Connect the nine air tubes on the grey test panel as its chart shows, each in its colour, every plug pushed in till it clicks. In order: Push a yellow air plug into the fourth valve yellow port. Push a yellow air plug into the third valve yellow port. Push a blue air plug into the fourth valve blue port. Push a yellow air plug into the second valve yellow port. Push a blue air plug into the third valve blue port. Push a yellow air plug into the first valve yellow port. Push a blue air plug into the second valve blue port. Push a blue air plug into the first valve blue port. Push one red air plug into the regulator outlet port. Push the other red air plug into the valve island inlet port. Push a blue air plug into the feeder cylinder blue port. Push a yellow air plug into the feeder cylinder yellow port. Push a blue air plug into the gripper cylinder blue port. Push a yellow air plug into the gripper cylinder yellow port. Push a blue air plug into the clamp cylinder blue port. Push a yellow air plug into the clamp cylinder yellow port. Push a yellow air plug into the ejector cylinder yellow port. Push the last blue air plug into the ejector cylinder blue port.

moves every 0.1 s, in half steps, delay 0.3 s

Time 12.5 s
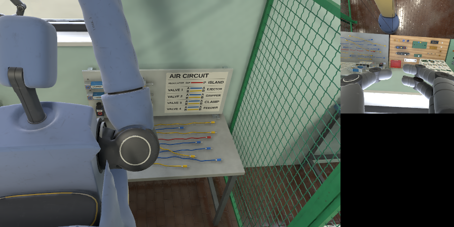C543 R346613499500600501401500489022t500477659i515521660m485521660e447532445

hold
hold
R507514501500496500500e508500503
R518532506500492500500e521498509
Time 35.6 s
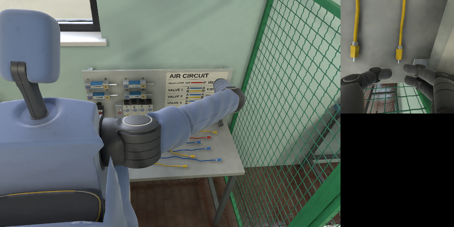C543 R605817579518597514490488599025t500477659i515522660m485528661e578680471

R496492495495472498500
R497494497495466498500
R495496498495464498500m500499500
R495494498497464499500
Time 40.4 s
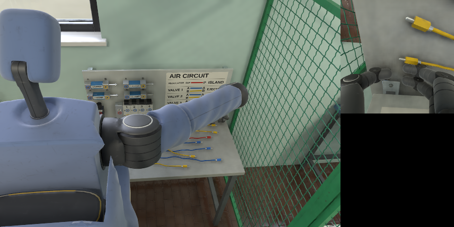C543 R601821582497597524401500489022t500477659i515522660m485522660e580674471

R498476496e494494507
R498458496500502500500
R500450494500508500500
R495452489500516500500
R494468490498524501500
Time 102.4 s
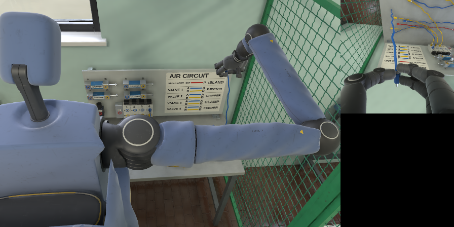C543 R584682529494582556401500488002t500486658i515507662m485514660e625645386

R460516504497500499500
R438528508494502496500
R422538511493502494500
R410544514491500495500
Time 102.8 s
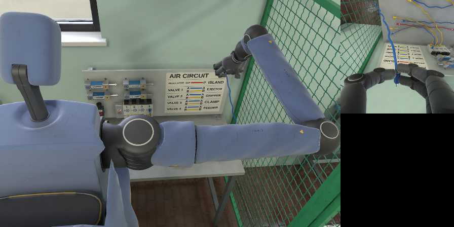C543 R581683529494583556401501489002t500486658i515507662m485514660e625645386

R406546513492500497500e487480568
R406548513492502497500
R407548511491502495500
R405550511491500495500
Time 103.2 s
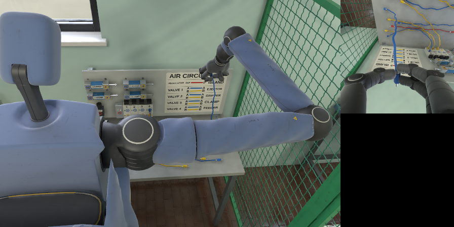C543 R564693532497586551401503489002t500486658i515507662m485514660e623642398

R406548513492500497500
R410552512491500495500
R410554512491500495500e461466588
R412560513491502495500e456452588
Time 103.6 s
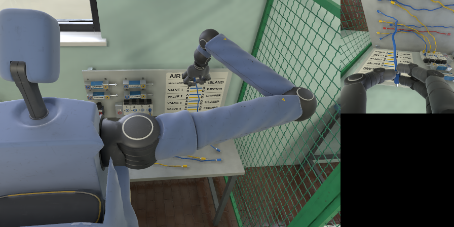C543 R543705535501589546401506490002t500486658i515507662m485514660e618639418

R406566513491502495500e441444603
R412566513491500493500e439458597
R422566511491500495500e436470590
R428572509491500495500e432478587
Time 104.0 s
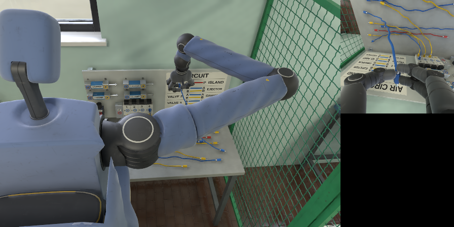C543 R524719538505591540401509490002t500486658i515507662m485514660e608634439

R430574508491500495500e430496586
R432576509491500495500e430518581
R432580509491500495500e425532581
R434582508491500493500e424538577
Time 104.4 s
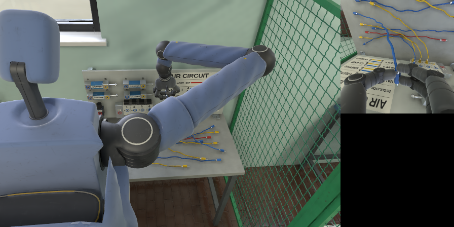C543 R507735541510594534401514490002t500486658i515507662m485514660e591625462

R437582509492498492500e422538572
R438584507493498494500e426542561
R440584506491500495500e423548558
R440584508491500495500e419554555
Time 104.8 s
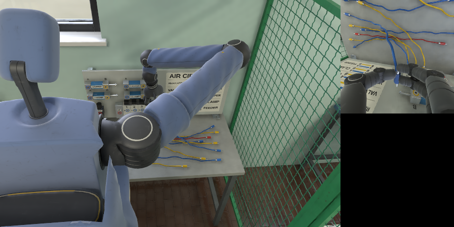C543 R492754544515595527402518489002t500486658i515507662m485514660e573630480

R441584509493500494500e418556552
R448584506493498494500
R456580510493498494500
R474568526e443548524
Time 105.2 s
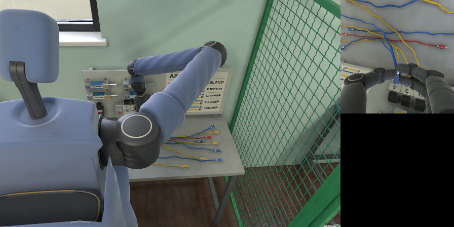C543 R479775546519596520403522487002t500486658i515507662m485514660e554640494

R487550542500500500500e459536515
R495524545e475522508
R498506536
R497494519
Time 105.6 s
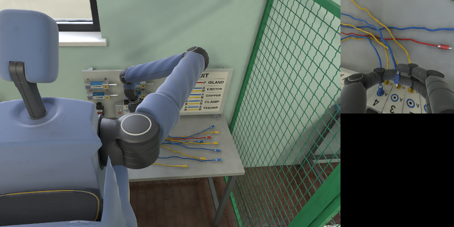C543 R472792551523596516404525486002t500486658i515507662m485514660e538651502

R497494503
hold
hold
R498496501
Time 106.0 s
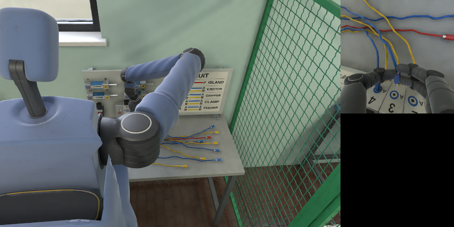C543 R471794557522596516404525486002t500486658i515507662m485514660e534654504

R499494513497504499500
R498492527493508499500
R495490530493506499500
R496492526496504500500
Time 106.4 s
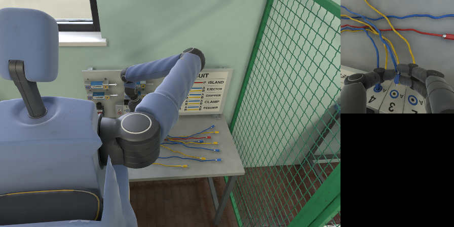C543 R471794558522596516404525486002t500486658i515507662m485514660e534654504

R496494521
R498496516
hold
hold
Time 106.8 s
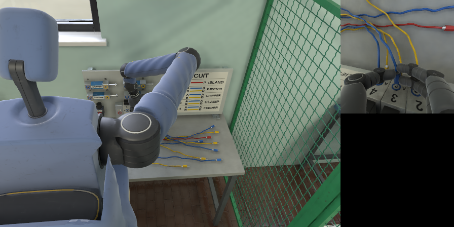C543 R470793565523597510404524489002t500486658i515507662m485514660e529654505

R499496503
hold
hold
R497494508
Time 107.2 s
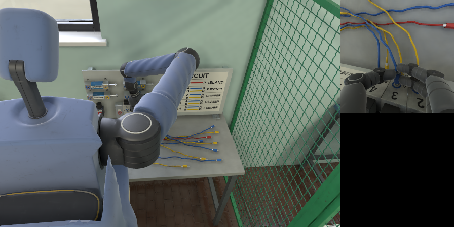C543 R470793566523597510404524489002t500486658i515507662m485514661e528655506

R496494517
R496494521
R495494524
R495494519
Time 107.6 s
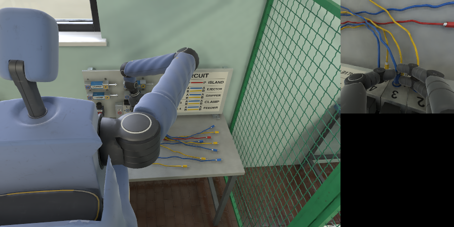C543 R470793567523597510404524489002t500486658i515507662m485514661e527655506

hold
hold
R499494507t500516490i500484489m500485492
R499494498t500506496i500496494m500494496e497494503
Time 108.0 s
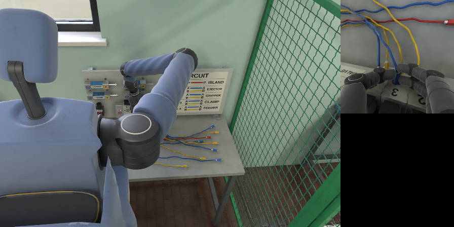C543 R470793568523597510404525489002t500486658i515507662m485514661e526656506

Rt500495500i500510498m500503499e498494501
R497492499t500491501i500513498m500507500
Rt500490501i500512497m500508500
Rt500494501i500508499m500508500
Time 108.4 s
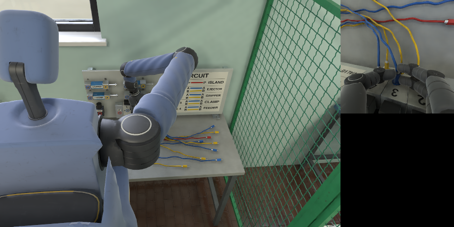C543 R470794568523597511404525489004t500486658i515510662m485514660e526655506

Rt500498500i500503500
hold
R498496494m500501500
R495482487m500498500
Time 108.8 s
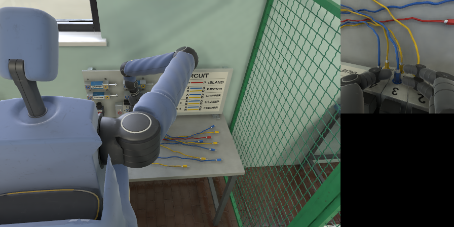C543 R470793568523597511404524489024t500476658i515523659m485523660e526654506

R491466478i500499500
R484456466500496500500
R477458455498490501500
R462476446499480503500
